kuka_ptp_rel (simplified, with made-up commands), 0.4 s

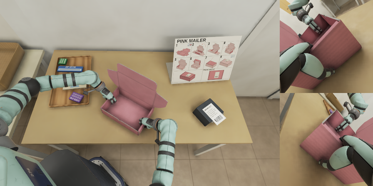R joints 53 21 -39 56 113 -85 -52, 518 -44 22, -2 14 -99, -14 98 14, 8, tips 13 31 104, 18 51 105, 4 52 105. L joints 41 51 -47 79 122 -62 -51, 493 206 20, 3 -15 -99, -22 96 -15, 8, tips 12 -26 104, 18 -46 105, 3 -47 105. Torso joints 281. Base. Camera 273 -190 897, 39 31 -87, 67 -74 4

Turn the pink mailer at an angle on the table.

R: GRIP(11.9)
R: SET_thumb({thumb_x -0.1, thumb_y -2.1, thumb_z 0.5})
R: SET_index({index_x 0.1, index_y 1.8, index_z 0.5})
R: SET_middle({middle_x 0.0, middle_y 1.4, middle_z 0.3})
L: PTP_REL {A1 -0.02, A2 0.02, A3 0.02, A4 -0.01, A5 0.04, A6 -0.01, A7 -0.05}
L: GRIP(20.0)
L: SET_thumb({thumb_x -0.2, thumb_y 5.1, thumb_z 0.2})
L: SET_index({index_x 0.1, index_y -8.5, index_z 0.0})
L: SET_middle({middle_x -0.1, middle_y -7.5, middle_z 0.1})
